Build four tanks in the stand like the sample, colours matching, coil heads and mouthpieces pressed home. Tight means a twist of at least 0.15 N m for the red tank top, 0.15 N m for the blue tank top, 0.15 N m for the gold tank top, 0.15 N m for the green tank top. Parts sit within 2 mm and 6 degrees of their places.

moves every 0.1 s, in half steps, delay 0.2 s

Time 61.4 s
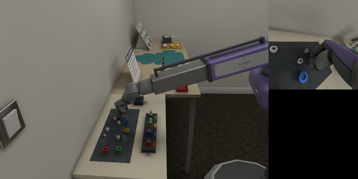C528 R467664483500600500443500582010t515534623i524562623m506558624r492531578l482533570e511608464

hold
Ri500500501
hold
hold
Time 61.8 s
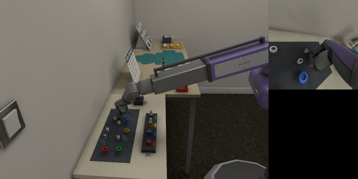C528 R467664483500600500443500582010t515533622i524558622m506558623r492531578l482533570e511608464

Ri500497500
Ri500496499
Ri500495499
Ri500496499
Rt500505499i499500500m500498500
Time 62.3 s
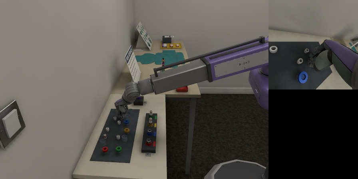C528 R467664483500600500443500582010t515533622i524557622m506558623r492531578l482533570e511608464

Rt501511497i499499500m500496499r500499497l501499498
Ri499498499m500496498r500499496l501499496
Rt501509497i499496499r500499496l502499496
Rt501510496i499494498m499495497r500499496l502499496
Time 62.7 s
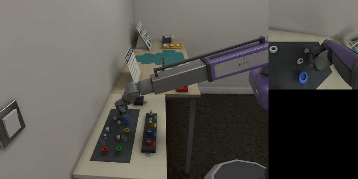C528 R467664483500600500443500582007t515535622i523557622m507557623r492531577l482532569e511608464

R502492500t501511495i499493498m499494497r500499496l502499496
R502484500t501512496r500499496l501499496
R506468497500498500500r500499496l501499496
R511448491t501511496m500494498r500499496l500500497
